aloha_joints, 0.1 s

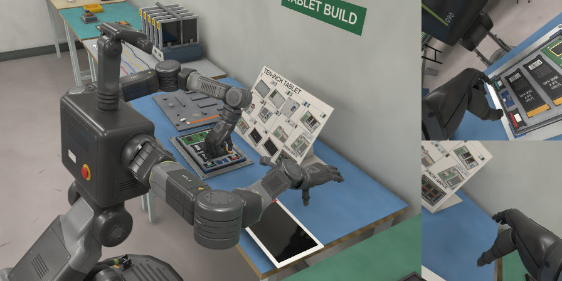R joints 52 108 -53 121 -138 25 -121, 475 -480 105, 41 -8 -91, 91 -4 42, 96, tips 15 -12 123, 21 106 124, 4 106 125, -13 107 122, -28 104 102. L joints 106 -7 -91 72 120 -99 -110, 401 -109 69, 20 -4 -98, 96 -19 21, 47, tips 15 -4 124, 15 -89 125, 6 -44 74, -10 -40 66, -22 -38 59. Torso joints 176. Base. Camera -371 -975 878, 54 64 -55, 77 -64 1
[1.851, -0.125, -1.591, 1.255, 2.092, -1.724, -1.924, 0.49, 0.015, -0.004, 0.124, 0.015, -0.089, 0.125, 0.006, -0.044, 0.074, -0.010, -0.040, 0.066, -0.022, -0.038, 0.059, 0.903, 1.882, -0.923, 2.117, -2.407, 0.440, -2.110, 1.00, 0.015, -0.012, 0.123, 0.021, 0.106, 0.124, 0.004, 0.106, 0.125, -0.013, 0.107, 0.122, -0.028, 0.104, 0.102, 0.176, 0.000, 0.000, 0.000]

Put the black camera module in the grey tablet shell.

[1.844, -0.024, -1.563, 1.369, 2.080, -1.641, -1.857, 0.34, 0.016, -0.015, 0.107, 0.016, -0.079, 0.108, 0.006, -0.044, 0.074, -0.010, -0.040, 0.066, -0.021, -0.039, 0.059, 0.904, 1.881, -0.922, 2.119, -2.408, 0.442, -2.110, 1.00, 0.015, -0.012, 0.123, 0.021, 0.106, 0.124, 0.004, 0.106, 0.125, -0.013, 0.107, 0.122, -0.028, 0.104, 0.102, 0.176, 0.000, 0.000, 0.000]
